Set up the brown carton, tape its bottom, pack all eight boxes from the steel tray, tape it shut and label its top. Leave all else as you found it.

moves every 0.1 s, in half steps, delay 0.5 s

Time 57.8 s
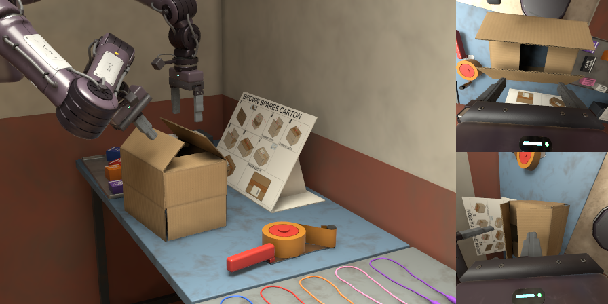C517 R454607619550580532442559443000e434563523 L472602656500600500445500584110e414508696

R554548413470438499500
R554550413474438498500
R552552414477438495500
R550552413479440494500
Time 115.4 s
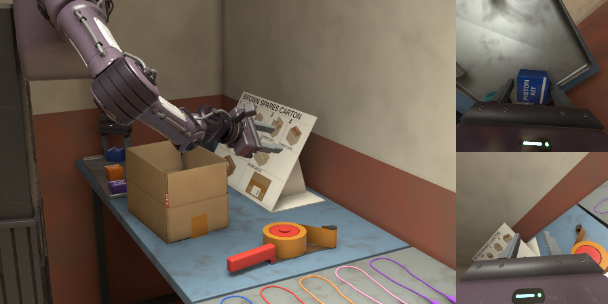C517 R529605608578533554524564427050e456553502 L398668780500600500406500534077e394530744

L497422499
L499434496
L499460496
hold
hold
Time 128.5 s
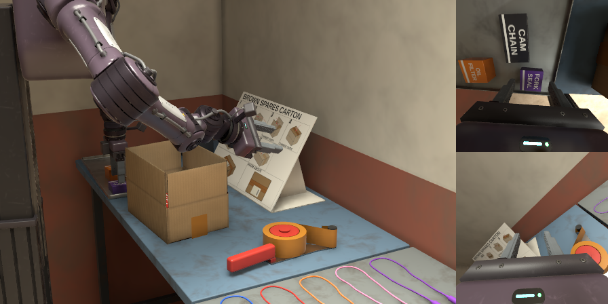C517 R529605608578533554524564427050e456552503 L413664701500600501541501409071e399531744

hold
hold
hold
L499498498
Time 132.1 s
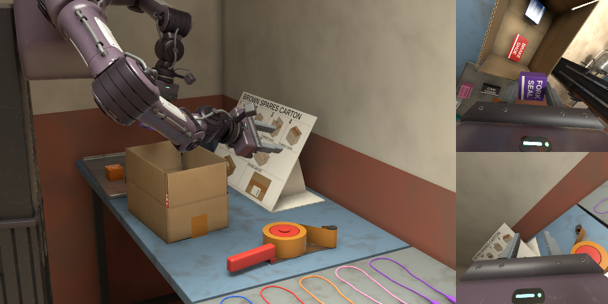C517 R529605608578533554524564427050e456552503 L448610662476596483444472422050e435523737

L528586449511514482500
L513606475506508487500
L503614495502502493500
L497616503
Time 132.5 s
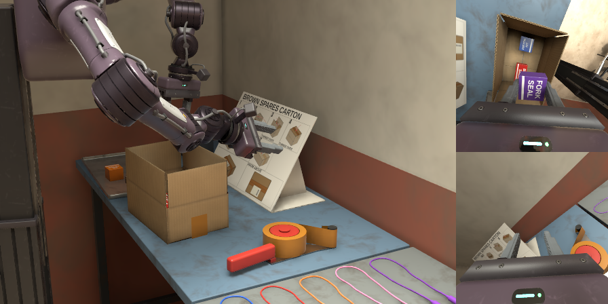C517 R529605608578533554524564427050e456552502 L465607642487599491423484438050e460515716

L496614506
L496602506
L495582504
L495562504
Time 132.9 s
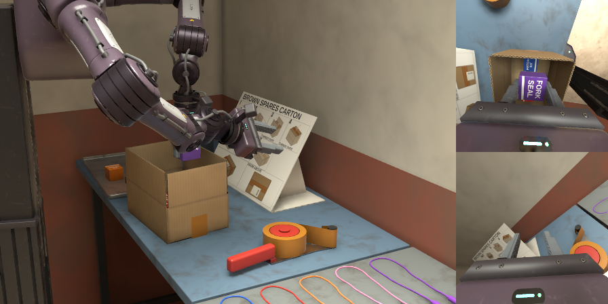C517 R530605607578533554524564427050e456552502 L473624629499600500415499447050e472523696

L496544501
L497528503
hold
L499500503
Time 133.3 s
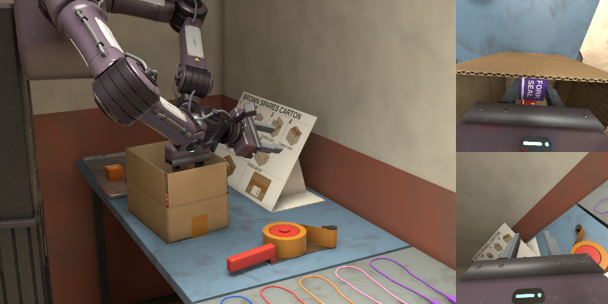C517 R529605608578533554524564427050e456552503 L473649629500600500415500447050e470538691

hold
hold
hold
hold
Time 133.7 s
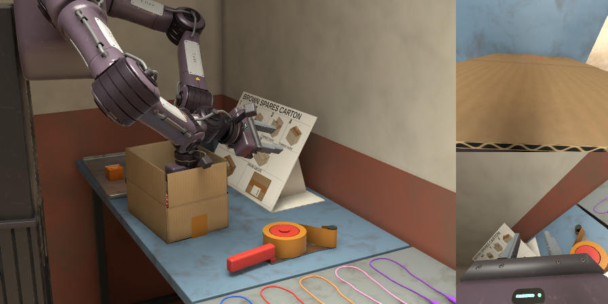C517 R529605608578533554524564427050e456552502 L473660629500600500415500447050e469545689

L497500503
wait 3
L496498501500500500540
L496498501500500500540
L498498501499500498540
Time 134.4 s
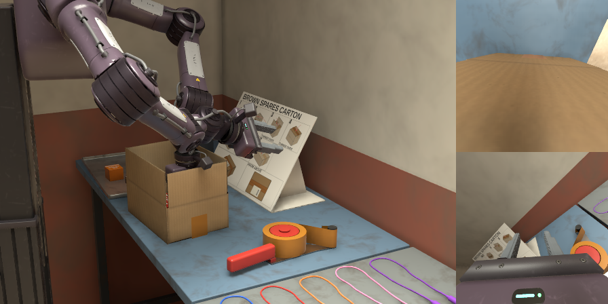C517 R529605608578533554524564427050e456552503 L473660630500600500415500447050e469545689

L499498503499500498540
L497500503500500500540
L499500503500500500540
L498498501500500500540
L498498501500500500540
L496498501500500500533
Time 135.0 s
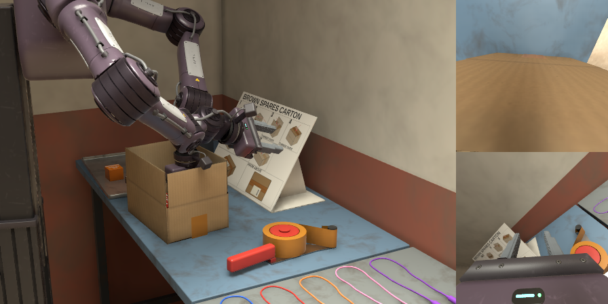C517 R529605608578533554524564427050e456552503 L473660630501600500415500447050e469545689

hold
hold
hold
hold
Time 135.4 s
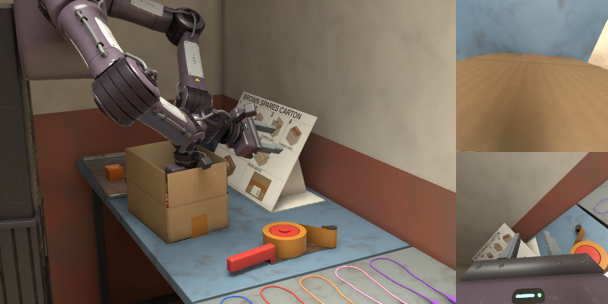C517 R529605608578533554524564427050e456552503 L473660630500600500415500447077e469545689

hold
L498482501e506486500
L498452501e509468510
L498422501e510454518
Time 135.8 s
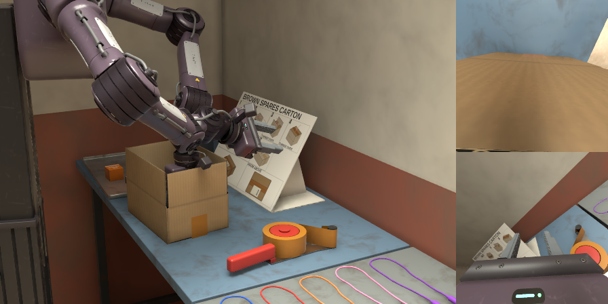C517 R529605608578533554524564427050e456552503 L473660630500600500415500447103e469545689

L499396503e509442522
L497382503e508432525
L496380501e505430523
L492382507
L485384518500502500500e492432534
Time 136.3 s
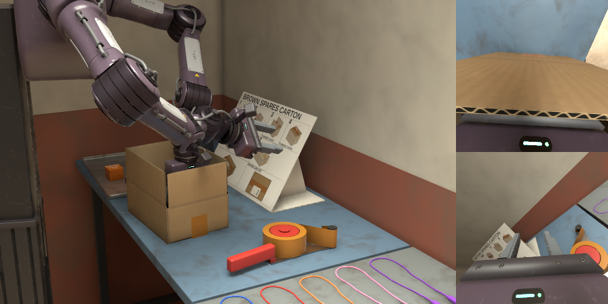C517 R529605608578533554524564427050e456552502 L473655630500600500415500447103e470542690

L472408545497504499500e478420549
L457452581497504499500e457436577
L450486606
L453504616497502499500
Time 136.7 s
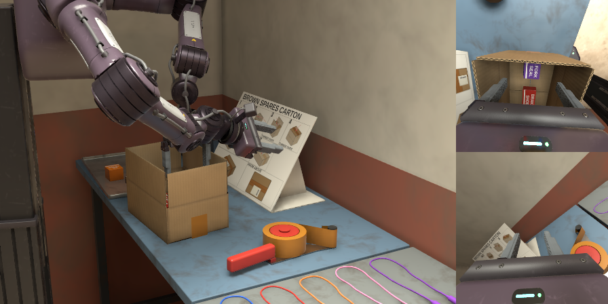C517 R529605608578532554524564427050e456552502 L473630630501600500415501447103e471528696

L459514616e395518611
L461522615e379518602
L461526615
L462530611e349532573
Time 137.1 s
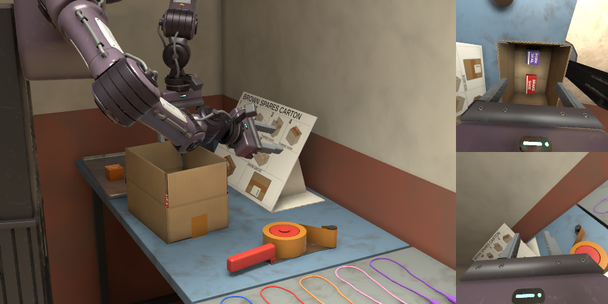C517 R530605608578532554524564427050e456552503 L467611640502600499414501449103e466512708

L459538608e344538550
L456546606e352528528
L453554601503498501500e371518512
L448564594
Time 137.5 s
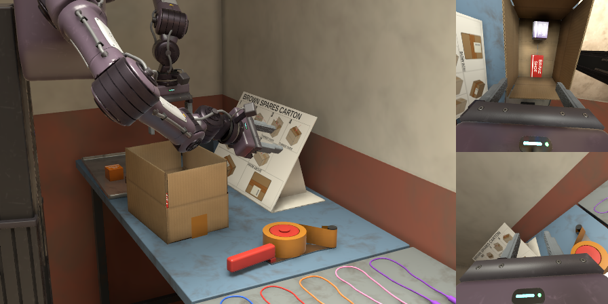C517 R529605608578533554524564427050e456552502 L458614665502600497413501450103e443514733

L448572582504498501500
L445578572
L444582562503498501500
L444584554
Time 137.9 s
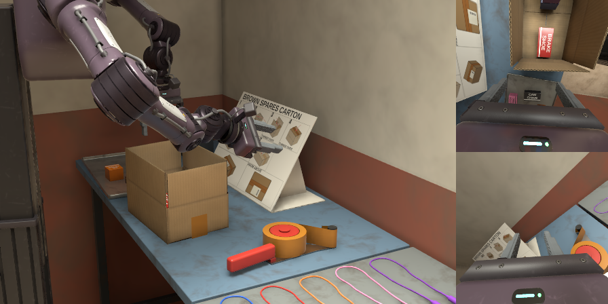C517 R529605608578533554524564427050e456552502 L450623689502600497414501450103e408521745

L452572540502498499500
L464550526
L478526511
L490508503
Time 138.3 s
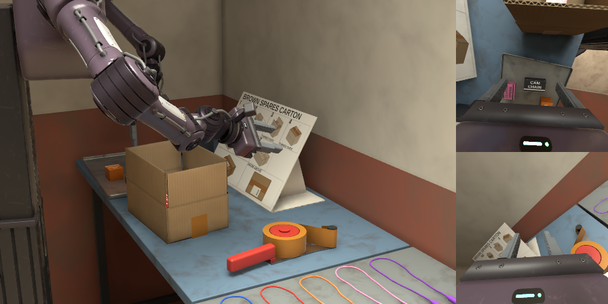C517 R529605608578533554524564427050e456552503 L438639708501600499414500448103e391522745

hold
hold
hold
hold
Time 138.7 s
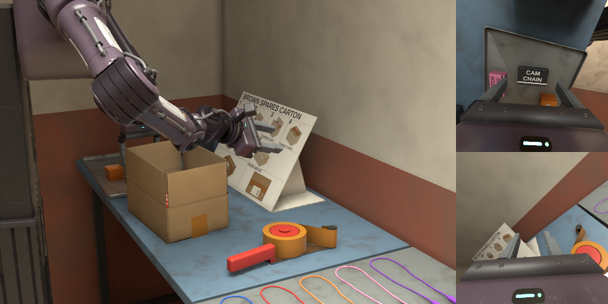C517 R529605608578533554524564427050e456552503 L428655718500600500415500447103e392523745

hold
L501498496
hold
L501500496
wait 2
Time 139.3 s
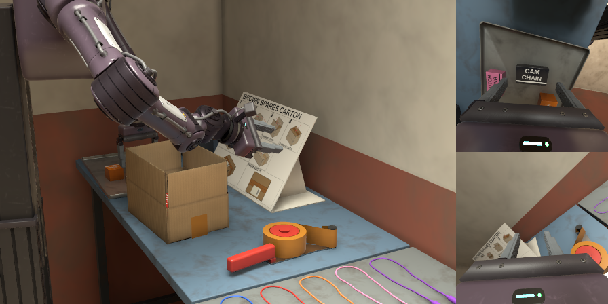C517 R529605608578533554524564427050e456552503 L427656719501600500415500447103e392524745

L497522499500502500500
L497544499
L499550496e542530499
L499546498e530532497
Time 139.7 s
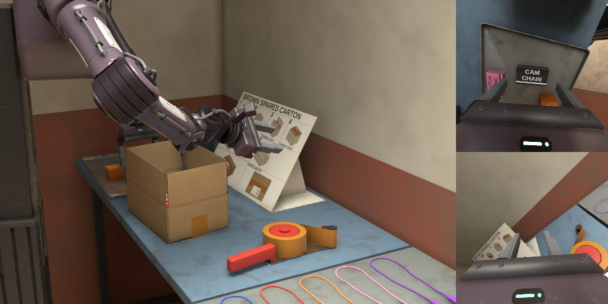C517 R529605608578533554524564427050e456552503 L428656718501600500415501447103e393524745

L497540497500502500500e523532495
L497532497e517528495
L497518499e510516497
hold
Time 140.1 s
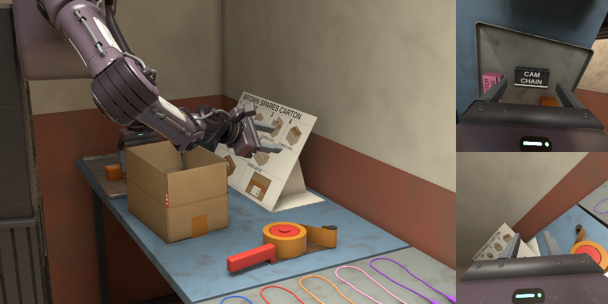C517 R529605608578533554524564427050e456552503 L428661718500600500415500448103e398526745

hold
hold
L497500499500500500475
hold
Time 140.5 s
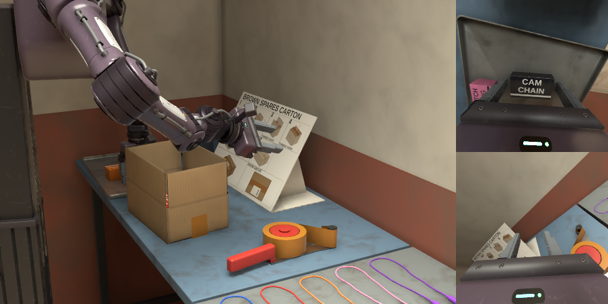C517 R529605608578533554524564427050e456552503 L428671718500600500414500449103e403533744

hold
L499498498
hold
hold
L499492498
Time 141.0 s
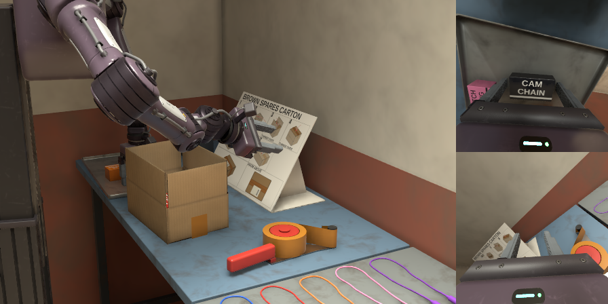C517 R529605608578533554524564427050e456552502 L428671718500600500414500449103e404534744

L497468499
L497440499500500500490
L500416487501500504500
L502402474501502508500
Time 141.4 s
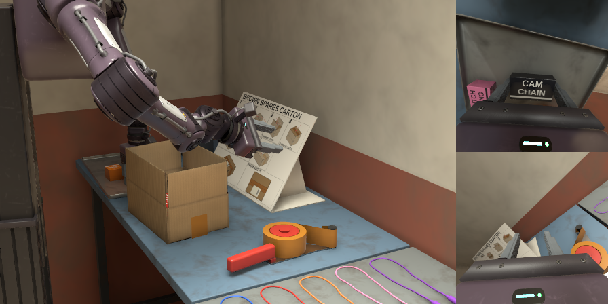C517 R529605608578533554524564427050e456552502 L428671718500600500414500449085e404534744

L513400454499502511500
L521406434500502513500
L531410425500504513500
L536414421502504512500
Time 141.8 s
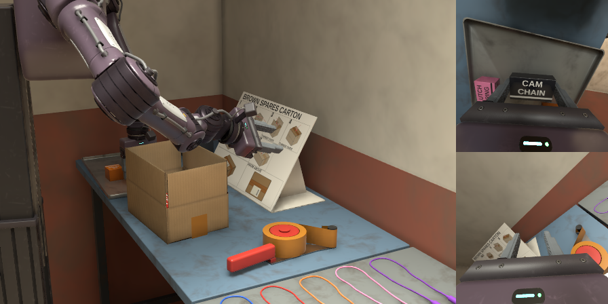C517 R530605608578533554524564427050e456552502 L428665718500600500414500449085e399529744

L537418419501502510500
L539420418e594514493
L542424415e607508487
L545430412e623494478
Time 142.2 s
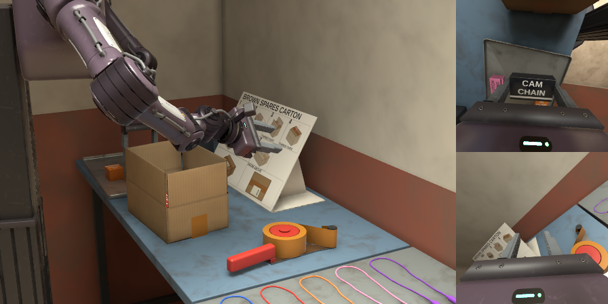C517 R529605608578532554524564427050e456553503 L430643709493600500414494450085e392523745

L548436407e640466464
L551444404499498498500e645442447
L552456401500496494500e634426428
L553468397499496492500e621426413
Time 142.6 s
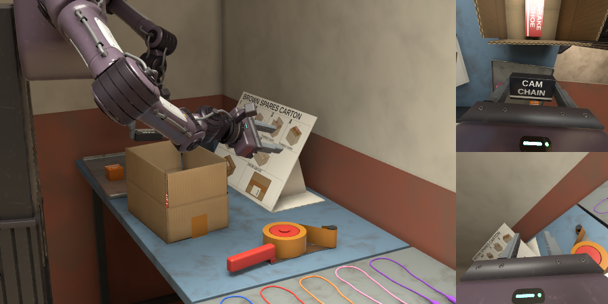C517 R530605608578533554524564427050e456553503 L439625692487599500413489451084e407526745

L551490396499498490500e606458403
L546518399498498488500e587500405
L535556419498496488500
L525588448499496490500
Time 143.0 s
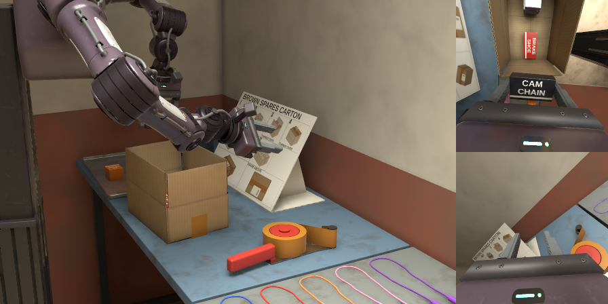C517 R529605608578533554524564427050e456552503 L450611672488599501414490451084e436519736

L511608475498498492500
L501616496
L497618505
L496618506
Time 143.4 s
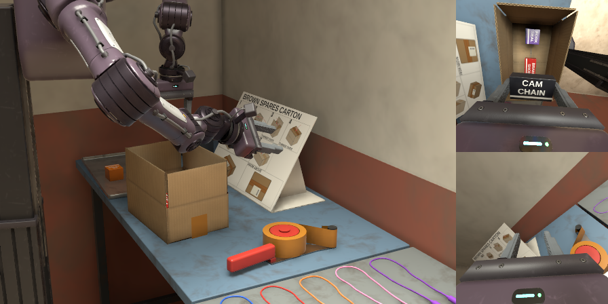C517 R529605608578533554524564427050e456553502 L462609649495600501414496449084e460510715

L497614503
L497608503
L497590503e481564487
L497572503e481554492
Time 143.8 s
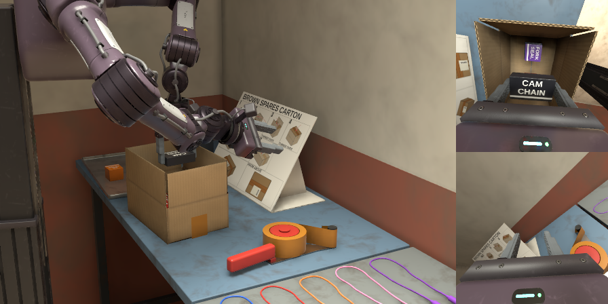C517 R530605608578533554524564427050e456553502 L466632641500600500415500447084e467526706

L497552505e487538492
L496536506
L497518503
hold
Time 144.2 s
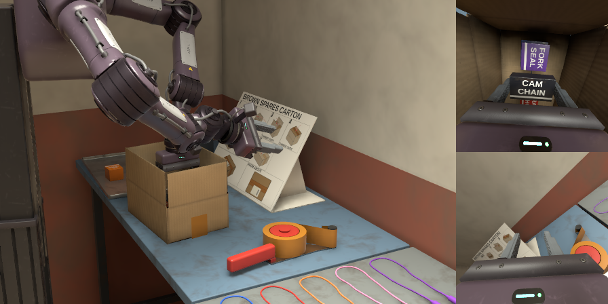C517 R529605608578533554524564427050e456552502 L466657642500600500415500447084e465542701

hold
hold
hold
hold
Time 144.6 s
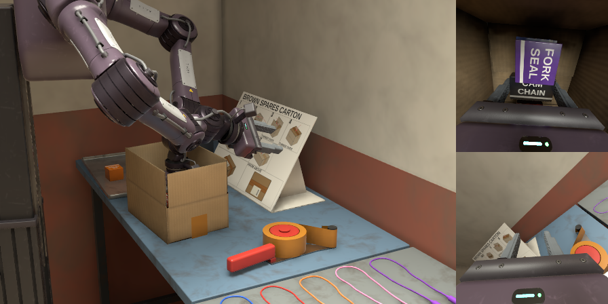C517 R529605608578533554524564427050e456553502 L465670642500600500415500447084e462551699

L495500504
hold
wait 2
L498498501500500500517
hold
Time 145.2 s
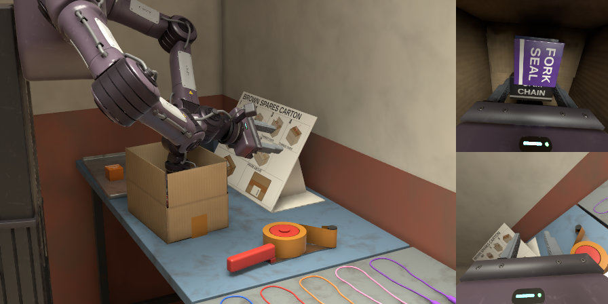C517 R529605608578533554524564427050e456552502 L465670642500600500415500447084e462551699

hold
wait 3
L499482503
L499450503
L498418501
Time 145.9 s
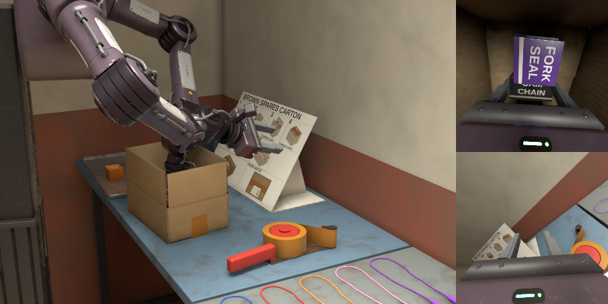C517 R529605608578533554524564427050e456552502 L465671642500600500415500447084e462552699

L496394501e512438525
L497380503
L498374501
L496376501501500502500
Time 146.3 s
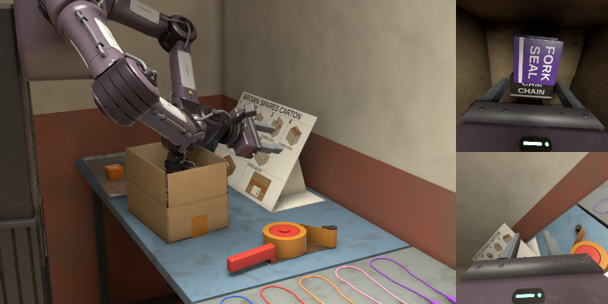C517 R529605608578533554524564427050e456552502 L465669642500600500415500447101e462551700

L496376501e504430518
L483394524499492509500e486432534
L455426563497480518500
L435460592496470520500
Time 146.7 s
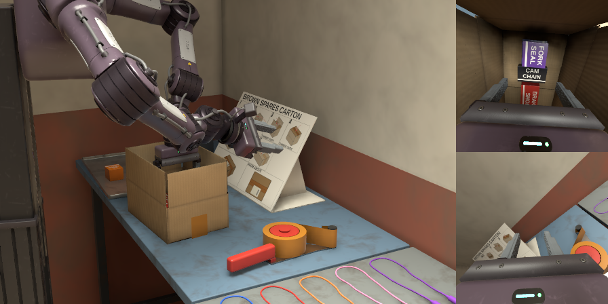C517 R529605608578532554524564427050e456552502 L465647642501600500415500447101e464538706

L427486607498466520500
L423504608501464516500
L424512604502460514500
L425520600506458511500
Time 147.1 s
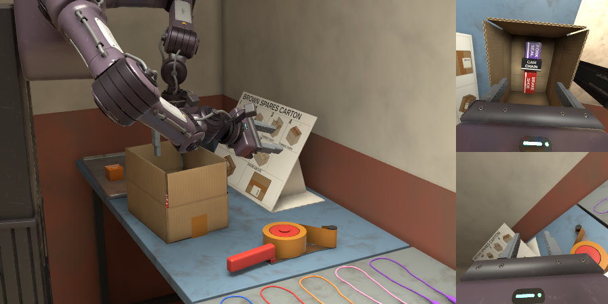C517 R530605608578532554524564427050e456552502 L464621644498600499416498445101e463524713

L424528598509454508500
L426534597510452505500
L427538595511450501500
L429546592512446498500
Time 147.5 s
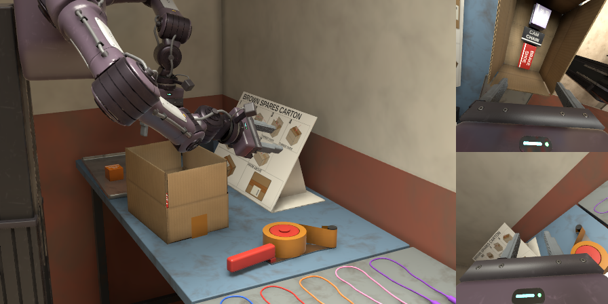C517 R529605608578533554524564427050e456552502 L449616666485599495434487426101e440521734

L431552591511444496500
L434556590512444492500
L438562587513444488500e417468470
L441566584510446486500e454468481
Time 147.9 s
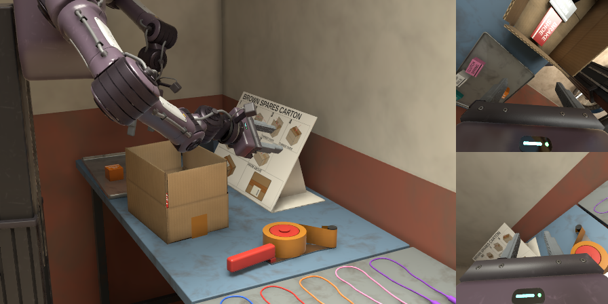C517 R529605608578533554524564427050e456552502 L433622688481598494464487408101e407522745

L443568583510452484500e492472494
L454558572508462487500e516482505
L468542552505474490500e524494509
L482526529502486493500e517498507
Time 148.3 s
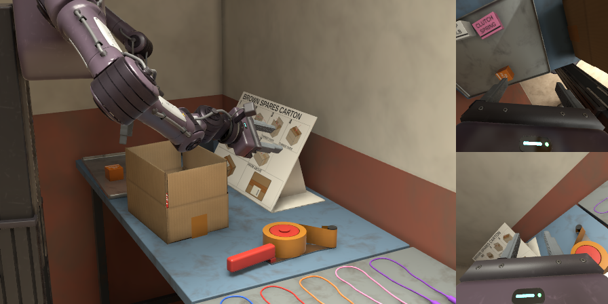C517 R529605608578533554524564427050e456552503 L418634709486599495505496400101e377519741

L492510509
hold
hold
L497498497
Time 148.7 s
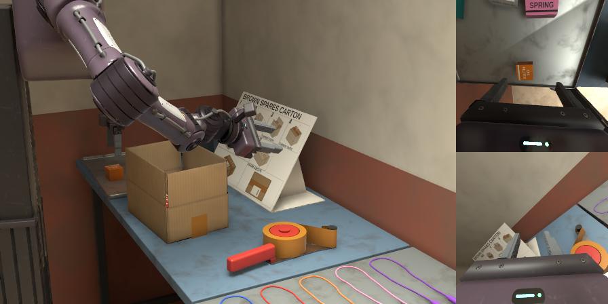C517 R529605608578533554524564427050e457553503 L406649727497600499541500409101e373513740

L499512496500498500465
L504536494500494500500
L507550496500494500500
L503550497
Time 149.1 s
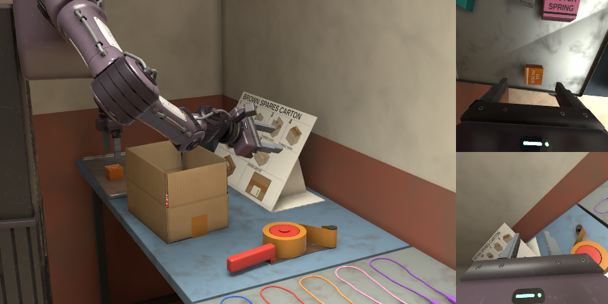C517 R529605608578533554524564427050e457552503 L404652731500600500546500411101e375513740

L499544496
L497538497
L497528497
hold
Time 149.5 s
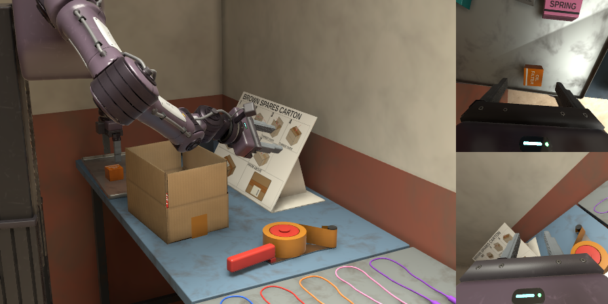C517 R529605608578533554524564427050e457552503 L404656730500600500548500412101e379516742

L499500498
hold
hold
hold
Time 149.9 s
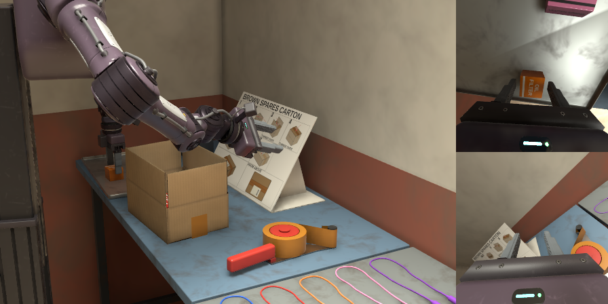C517 R529605608578533554524564427050e457552503 L405666730500600500549500413066e389524744

hold
L499498496
hold
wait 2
L499500498500500500475
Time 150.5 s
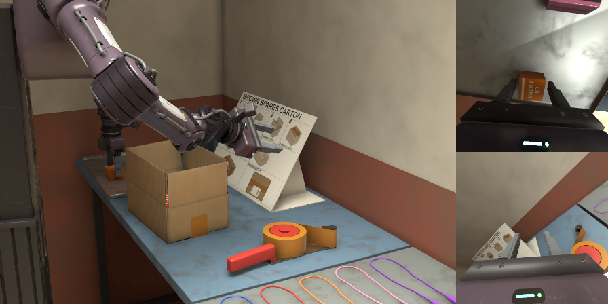C517 R529605608578533554524564427050e456552503 L405668730500600500549500413066e391525744

hold
hold
L497498499
hold
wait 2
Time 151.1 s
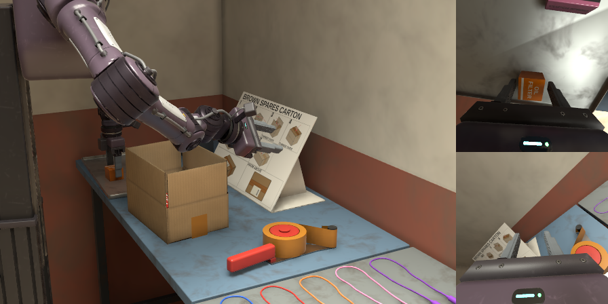C517 R529605608578533554524564427050e457552503 L405668730500600500549500413066e391525744

hold
L499482496500500500490
L499452496
Re501502502 L502426493502510499500e444442490
L508412487502528499500
L521414474500550500500
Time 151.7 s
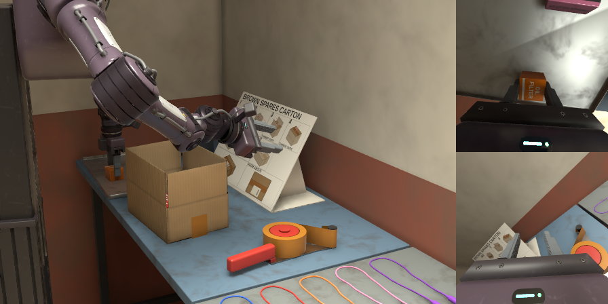C517 R529605608578533554524564427050e457552503 L405668730500600500549500413047e391525744

L547428458499574498500
L559446448500588500500
L561456447501592502500
L559462450500592500500
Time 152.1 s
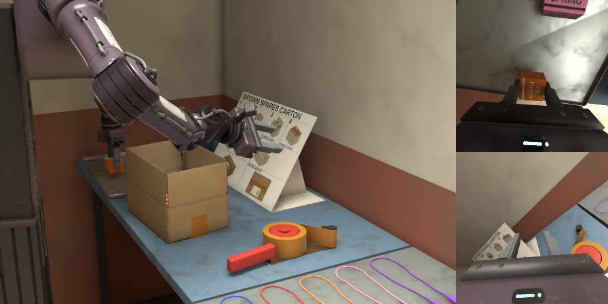C517 R529605609578533554524564427050e456552503 L405659729500600500547500412047e383518743

L557466455500592500500
L554466458500592500500
L552466458502592499500
L550468459502592499500
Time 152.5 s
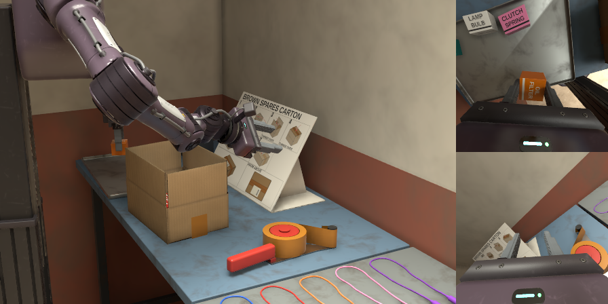C517 R529605608578532554524564427050e456553503 L414643722501600500497500400047e377510741

L548468460500592500500
L544466461500592500500
L540466462500592500500
L536466461500590500500
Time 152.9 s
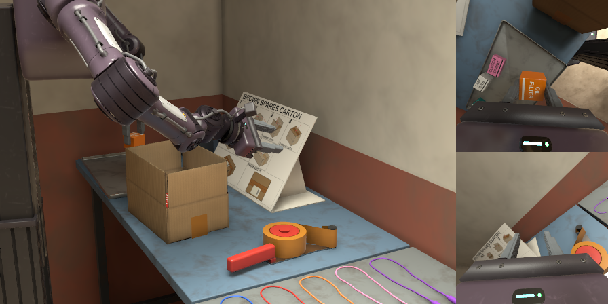C517 R529605608578533554524564427050e456552503 L427635712500600500432500427047e381513742

L533464460502590499500
L530464457502592499500e556524503
L527464454500592500500e559516502
L525464454500592500500
